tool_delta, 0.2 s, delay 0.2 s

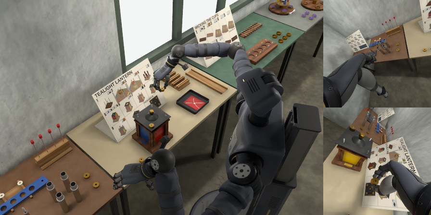R 1 1087 1258, 0 100 1, -88 0 -48, 17, tips 15 30 124, 24 61 125, 6 61 125, -10 42 56, -22 42 51. L -94 938 571, 0 100 0, 97 0 -26, 96, tips 15 12 123, 21 -106 124, 4 -106 125, -13 -107 122, -28 -104 102. Base. Camera 1287, 0 70 71, 100 0 0

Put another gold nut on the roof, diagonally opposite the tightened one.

R563585479500500421485t501513497i499494498m500493498r500500500l500500500 L499500500 B500500500
